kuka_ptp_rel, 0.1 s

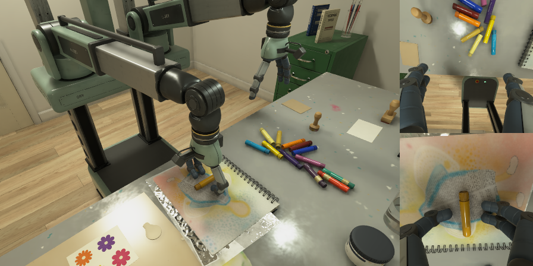R joints -6 90 233 0 -90 -170, 700 -101 772, 0 0 -100, -100 7 0, 45, tips 0 -31 132, 12 31 133, -12 31 133. L joints 4 104 185 0 -104 86, 637 208 911, 0 0 -100, 0 -100 0, 126, tips 0 75 145, 12 -74 147, -12 -74 147. Torso joints 505. Camera 1019 -376 1253, -62 50 -61, 65 76 -3

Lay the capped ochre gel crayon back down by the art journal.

R: PTP_REL {A1 -0.02, A2 0.74, A3 0.1, A4 0.00, A5 -0.73, A6 0.02}
R: GRIP(55.6)
R: SET_thumb({thumb_x 0.0, thumb_y -1.3, thumb_z -0.8})
